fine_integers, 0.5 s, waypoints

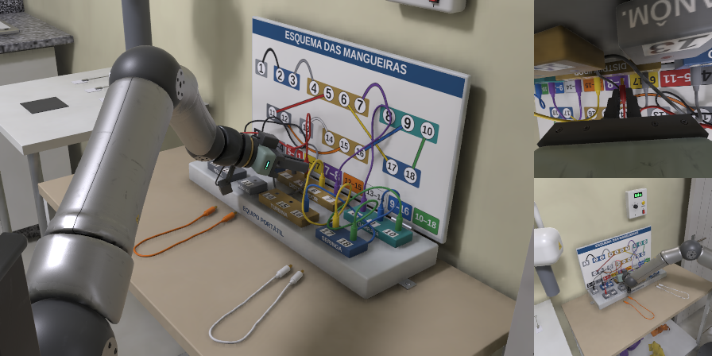R 761 -240 100, 40 -84 -38, 90 43 0, 10. Base. Camera -427 -232 639, 90 5 -43, 6 -100 1
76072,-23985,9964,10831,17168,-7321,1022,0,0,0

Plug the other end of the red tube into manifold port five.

75671,-24387,9574,10780,17186,-7311,38,16,9,-9
